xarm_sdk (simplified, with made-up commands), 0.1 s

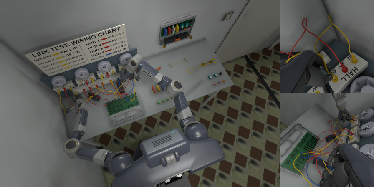R 625 0 279, 1 -17 -99, 8 98 -17, 14, tips 17 26 107, 17 67 108, 7 44 74, -10 41 66, -21 39 60. L 723 436 216, 99 17 -1, 5 -25 97, 0, tips 15 -39 125, 16 -56 126, 6 -45 64, -10 -43 56, -22 -42 52. Base. Camera 56 90 1474, 34 -11 -93, -37 -93 -3
right.set_servo_cartesian([625.1, -0.5, 278.9, -170.3, 1.3, 175.4])
right.set_gripper_position(122)
right.move_thumb(17.2, 26.3, 106.9)
right.move_index(17.4, 66.7, 107.8)
right.move_middle(6.6, 43.5, 74.1)
right.move_ring(-9.9, 40.5, 66.0)
right.move_little(-21.1, 38.7, 59.5)
left.set_servo_cartesian([723.5, 436.1, 216.0, 90.3, -14.8, 99.5])
left.set_gripper_position(0)
left.move_thumb(14.8, -39.4, 124.8)
left.move_index(16.4, -55.9, 126.1)
left.move_middle(6.2, -45.0, 63.8)
left.move_ring(-9.8, -43.1, 56.4)
left.move_little(-22.1, -41.8, 51.5)
base.move(0.0, 0.0, 0.0)

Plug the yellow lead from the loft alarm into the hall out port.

right.set_servo_cartesian([625.5, -0.7, 278.7, -170.3, 1.3, 175.4])
right.move_thumb(17.8, 26.1, 106.8)
right.move_index(18.1, 67.4, 107.8)
right.move_middle(6.6, 43.4, 73.7)
right.move_ring(-9.9, 40.6, 65.7)
right.move_little(-20.7, 38.7, 59.7)
left.set_servo_cartesian([728.8, 436.8, 215.6, 90.4, -14.8, 99.5])
left.set_gripper_position(2)
left.move_thumb(15.8, -49.4, 121.4)
left.move_index(17.9, -45.7, 122.4)
left.move_middle(6.2, -45.0, 63.6)
left.move_ring(-9.9, -42.4, 56.6)
left.move_little(-21.8, -41.8, 51.6)
base.move(0.1, 0.0, 0.0)
